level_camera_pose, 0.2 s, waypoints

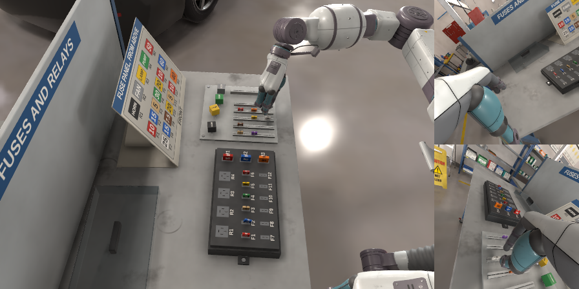R 179 843 852, -6 99 -9, -53 -10 -84, 3, tips 21 41 153, 24 75 155, 9 54 93. L 245 617 154, 0 100 0, 100 0 -4, 119, tips 22 14 152, 30 -130 154, 6 -130 154. Camera 905, 1 77 63, 100 -1 0
R545711463494599491447490416003t500500500i500500500m500500500 L561654289500600500600500496119t500500500i500500500m500500500

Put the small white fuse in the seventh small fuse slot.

R546713462496599491460490409002t500499500
